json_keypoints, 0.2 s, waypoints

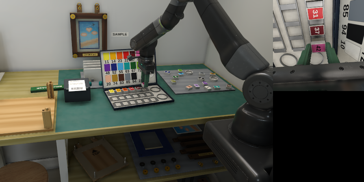R 607 237 846, 0 0 -100, 99 11 0, 33. Base. Camera -512 598 1382, 86 -25 -45, -25 -97 5
{"arm": {"points": [607.1, 236.8, 965.7, 581.2, 233.8, 845.7, 633.6, 239.7, 845.8]}, "base": [0.0, 0.0, 0.000]}

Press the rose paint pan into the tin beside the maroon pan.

{"arm": {"points": [606.9, 236.6, 959.8, 585.8, 234.2, 839.7, 628.6, 239.0, 839.8]}, "base": [0.0, 0.2, 0.000]}
